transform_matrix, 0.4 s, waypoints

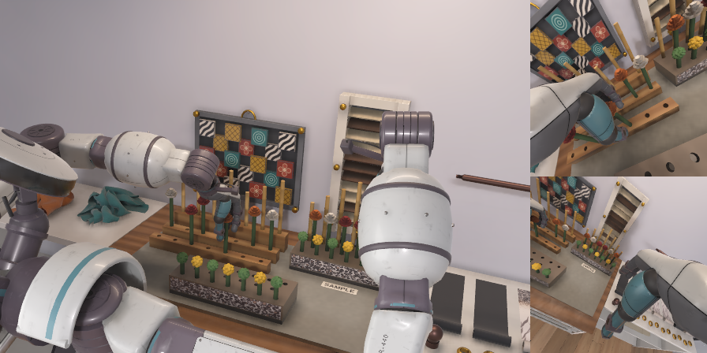R 487 -627 370, 0 0 -100, 100 0 0, 119, tips 21 -14 152, 30 130 154, 6 130 155. L 736 -159 123, 0 0 -100, -100 1 0, 44, tips 21 -25 153, 34 -90 155, 9 -90 154. Base. Camera -539 -726 860, 87 31 -38, 36 -93 5
right matrix: 0.000 1.000 0.000 0.487 1.000 0.000 0.000 -0.627 0.000 0.000 -1.000 0.370; gripper: 0.119; thumb: 0.021 -0.014 0.152; index: 0.030 0.130 0.154; middle: 0.006 0.130 0.155
left matrix: -0.013 -1.000 0.000 0.736 -1.000 0.013 -0.004 -0.159 0.004 0.000 -1.000 0.123; gripper: 0.044; thumb: 0.021 -0.025 0.153; index: 0.034 -0.090 0.155; middle: 0.009 -0.090 0.154
base: 0.000 0.000 0.000

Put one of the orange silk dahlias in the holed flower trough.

right matrix: 0.000 1.000 0.000 0.488 1.000 0.000 0.000 -0.627 0.000 0.000 -1.000 0.370
left matrix: -0.013 -1.000 -0.001 0.737 -1.000 0.013 0.003 -0.159 -0.003 0.001 -1.000 0.125
